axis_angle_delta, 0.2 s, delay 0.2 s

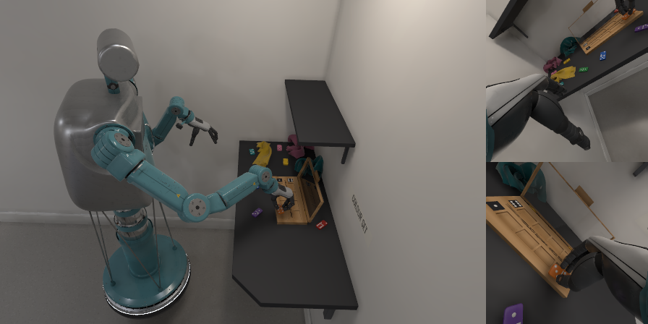R 641 -242 53, 0 0 -100, 99 -13 0, 13, tips 15 32 123, 21 59 124, 4 61 125. L 379 157 148, 0 0 -100, -100 0 0, 96, tips 15 12 123, 21 -106 124, 4 -106 125. Base. Camera 252 -1039 961, 21 76 -61, 97 -24 3

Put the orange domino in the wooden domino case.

right position: 1.7 -1.2 -1.5; rotation: -0.01 0.00 -1.00 5.4; gripper: 0.0; thumb: 0.1 0.7 -0.2; index: 0.0 -0.4 -0.1; middle: 0.0 -0.1 -0.1
